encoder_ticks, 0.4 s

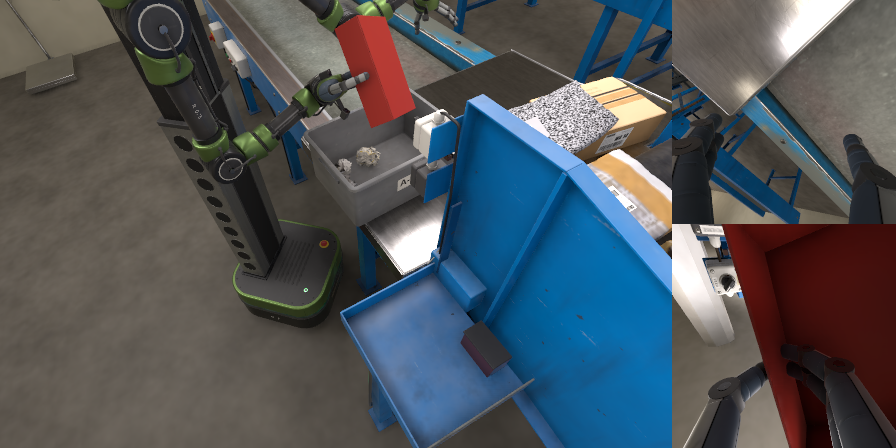R joints -55 -4 110 54 101 167, 454 -39 401, 84 -19 50, 31 93 -18, 0, tips 0 -8 146, 12 4 145, -12 8 146. L joints 41 36 75 -30 -112 -45, 532 686 179, 33 34 -88, -94 6 -33, 126, tips 0 75 145, 12 -74 147, -12 -74 147. Torso joints 769. Camera 677 -814 888, -26 55 -79, 95 30 -10
1427,2006,3295,2663,3202,3943,0,0,-8,146,12,4,145,-12,8,146,2514,2455,2901,1712,775,1538,126,0,75,145,12,-74,147,-12,-74,147,769

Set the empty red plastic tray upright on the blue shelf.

1414,1998,3375,2709,3193,3772,0,0,17,132,12,-16,133,-12,-20,129,2514,2455,2902,1712,774,1538,126,0,75,145,12,-74,147,-12,-74,147,769
